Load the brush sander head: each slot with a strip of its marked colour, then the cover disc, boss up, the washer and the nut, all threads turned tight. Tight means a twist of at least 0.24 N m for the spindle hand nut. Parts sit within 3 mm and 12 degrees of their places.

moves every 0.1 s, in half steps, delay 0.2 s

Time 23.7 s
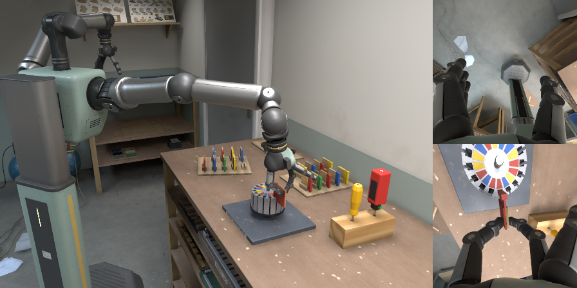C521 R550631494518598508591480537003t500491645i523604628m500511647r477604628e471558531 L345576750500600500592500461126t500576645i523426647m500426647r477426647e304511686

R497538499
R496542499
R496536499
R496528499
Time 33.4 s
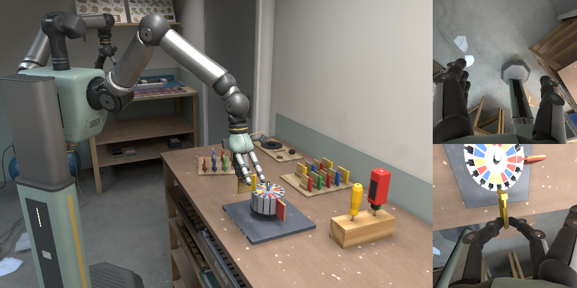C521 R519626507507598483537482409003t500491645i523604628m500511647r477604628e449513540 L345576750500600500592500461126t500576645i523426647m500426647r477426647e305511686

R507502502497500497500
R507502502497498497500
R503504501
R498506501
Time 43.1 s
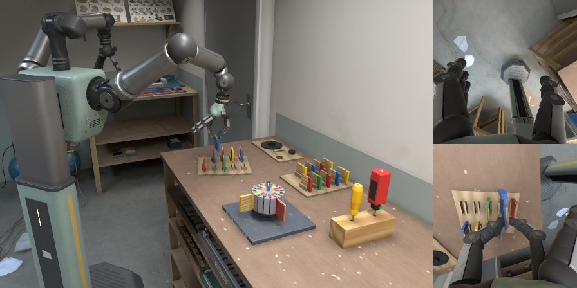C521 R501624603484599496405484474003t500492645i523604628m500512647r477604628e466525548 L345576750500600500592500461126t500576645i523426647m500426647r477426647e304511686

R526496384498452501500
R528496383498450501500e475480487
R528498381498450501500
R528498383498452501500
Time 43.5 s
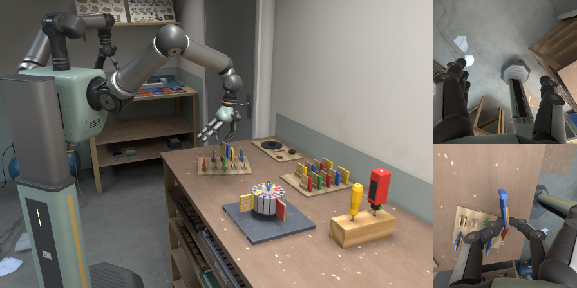C521 R508623577486599490419483444003t500492645i523604628m500512647r477604628e459519543 L345576750500600500592500461126t500576645i523426647m500426647r477426647e305511686

R526498384498456501500
R525498386497458499500
R525498386497464499500
R526498388499468498500
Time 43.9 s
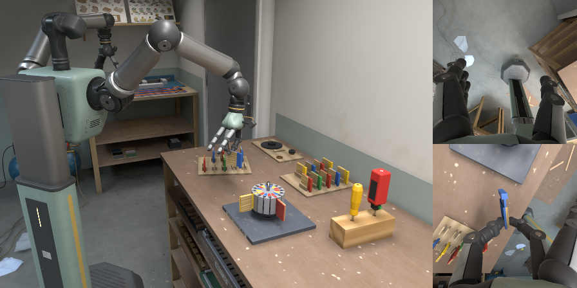C521 R515623549490598484446481418003t500492645i523604628m500512647r477604628e455516542 L345576750500600500592500461126t500576645i523426647m500426647r477426647e305511686

R523502406499478498500
R517506425499486498500
R509510453
R503512478
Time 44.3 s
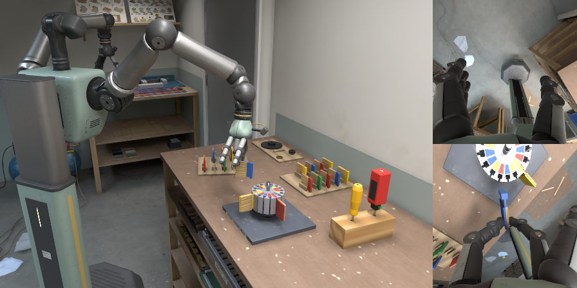C521 R520624530493598482460481410003t500492645i523604628m500512647r477604628e455517540 L345576750500600500592500461126t500576645i523426647m500426647r477426647e305511686

R500506494
hold
hold
R496498499
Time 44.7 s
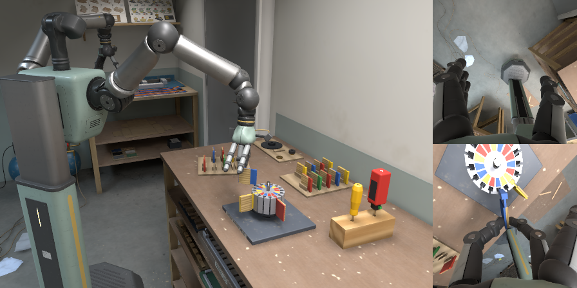C521 R522626525494598482462481409003t500492645i523604628m500512647r477604628e456518540 L345576750500600500592500461126t500576645i523426647m500426647r477426647e305511686

hold
R497502499
R498504501502500499500
R498504501
R497504499502500499500
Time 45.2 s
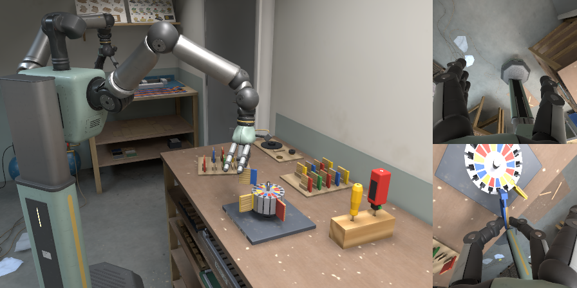C521 R522626525494598482462481409003t500492645i523604628m500512647r477604628e456519539 L345576750500600500592500461126t500576645i523426647m500426647r477426647e305511686

R497504499502500499500
R497506499
R497508499
R497510499
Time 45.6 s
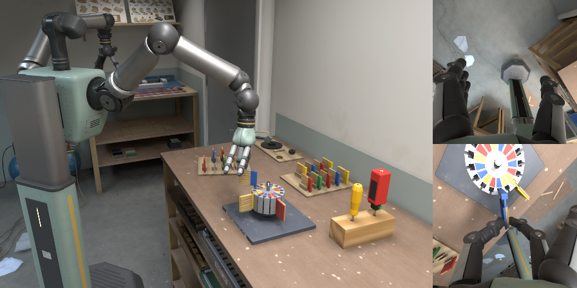C521 R522628525494598484462483409003t500492645i523604628m500512647r477604628e456519539 L345576750500600500592500461126t500576645i523426647m500426647r477426647e305511686

R497510499
R497508499
R497504499
hold
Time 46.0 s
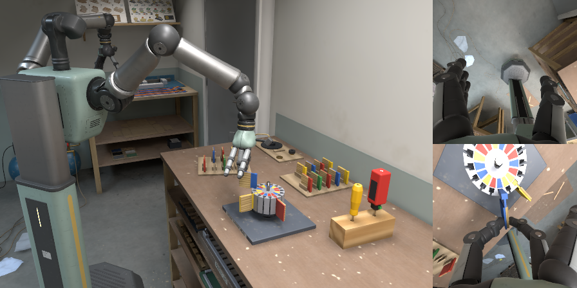C521 R522630525494598484462483409003t500492645i523604628m500512647r477604628e457521538 L345576750500600500592500461126t500576645i523426647m500426647r477426647e305511686

hold
hold
R497504499
R497514499
R497530499
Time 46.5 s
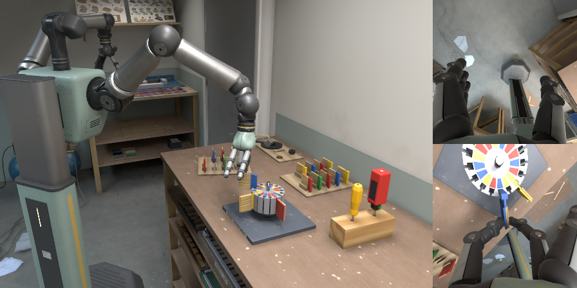C521 R522631525494598484462483409003t500492645i523604628m500512647r477604628e457521538 L345576750500600500592500461126t500576645i523426647m500426647r477426647e305511686

R496540501
R496542501
R497536499
R497526499
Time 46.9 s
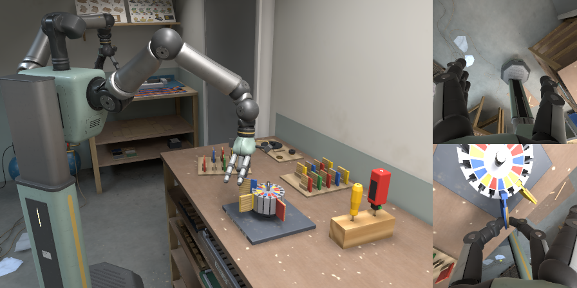C521 R522638525494598484462483409003t500492645i523604628m500512647r477604628e460525537 L345576750500600500592500461126t500576645i523426647m500426647r477426647e305511686

R497516499
R497508499
hold
hold
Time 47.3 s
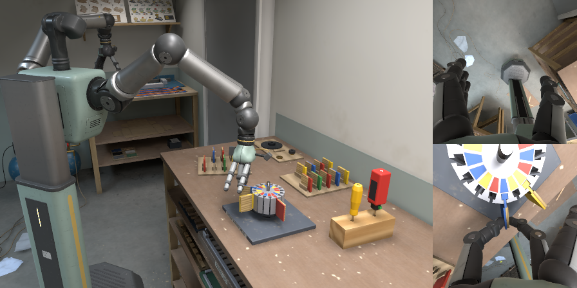C521 R522644525494598484462483409003t500492645i523604628m500512647r477604628e461528536 L345576750500600500592500461126t500576645i523426647m500426647r477426647e305511686

Rt500499500m500488495
Rm500496499
R497496499m500501500
R497492499
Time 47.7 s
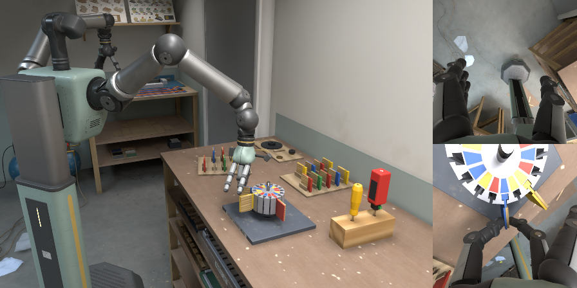C521 R522644525494598484462483409004t500489646i523604628m500511647r477604628e461528536 L345576750500600500592500461126t500576645i523426647m500426647r477426647e305511686

R497482499t500501499m500502500
R496472501t500500499
R492464509500504500500t500498500m500503500
R488460521500508500500t500492500m500505500e487484500
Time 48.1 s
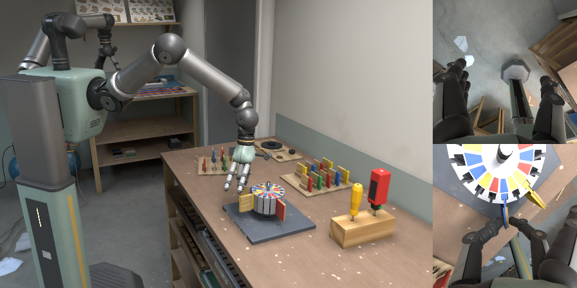C521 R522641525494598484462483409007t500490645i523604628m500514647r477604628e460526537 L345576750500600500592500461126t500576645i523426647m500426647r477426647e305511686

R477468550500514500500t500493500i500499501m500504500r500499501
R467480577500522500500t500495500m500501500
R459490598500532500500m500498500
R456498608500538500500
